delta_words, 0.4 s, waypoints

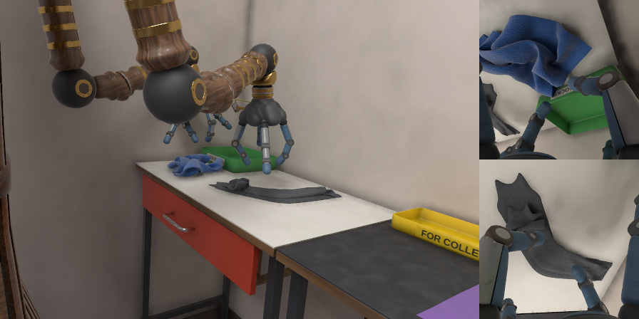R 85 203 1054, 10 99 9, 99 -10 1, 71, tips 0 -45 179, 143 0 160, 0 45 179, -143 0 160. L -121 189 1303, 24 97 -4, -70 20 68, 47, tips 0 33 179, 146 0 158, 0 -33 179, -145 0 159. Base. Camera 1096, 2 19 98, 100 -8 0

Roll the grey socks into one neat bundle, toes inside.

R left 113 down 32 near 6 tipnear 4 cw 20 tipleft 6 open 1t500500500i504500496m500500500r496500496 L right 0 close 1i500500500m500500500r499500499 B500500500
